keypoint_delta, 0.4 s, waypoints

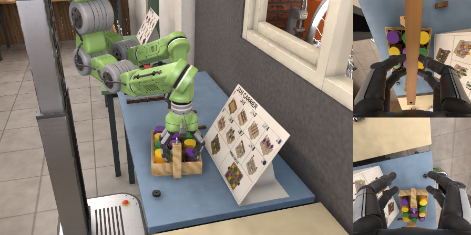R 11 602 865, 0 100 0, -100 0 -6, 65, tips 18 -41 146, 18 41 146, -18 40 146, -18 -41 146. L 1 625 1232, 0 100 1, 100 0 6, 19, tips 19 18 145, 18 -18 145, -18 -18 146, -18 18 145. Base. Camera 841, 0 48 88, 100 1 0

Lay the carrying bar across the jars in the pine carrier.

R501500499504499500495500501t500500500i500501500m500500500r500500500 L489512459483500497513500499t500475488i500535481m500535482r500465480 B500500500
